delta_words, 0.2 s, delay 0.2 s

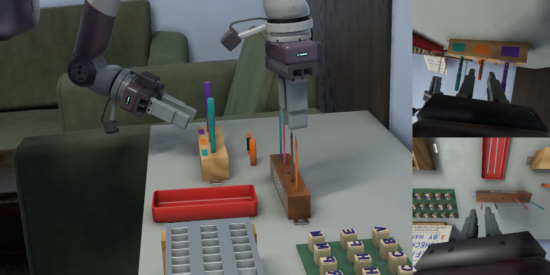R 117 305 1014, 4 100 0, -25 1 97, 20. L -62 375 1292, 86 43 -26, 29 0 96, 30. Base. Camera 466, -2 31 95, 100 6 0

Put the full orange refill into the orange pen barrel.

R right 1 down 6 ccw 2 tipleft 2 L right 0 tipaway 0
